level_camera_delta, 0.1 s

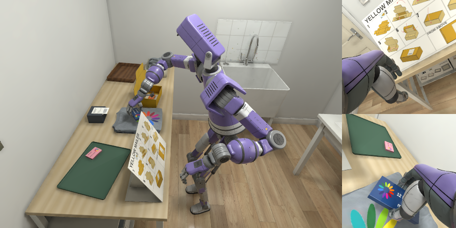R -226 882 1177, 0 100 0, -86 0 -50, 53, tips 14 11 124, 21 78 125, 4 79 125, -12 79 122. L 119 873 639, -9 100 -1, 99 9 8, 41, tips 15 -19 124, 21 -75 125, 4 -75 125, -12 -75 122. Base. Camera 1796, 2 60 80, 100 -3 0

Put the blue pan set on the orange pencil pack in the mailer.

R507499521500507500485t500523496i499486498m500494499r500497500 L500500500500500500500t500500500i500500500m500501500r500499500 B500500500
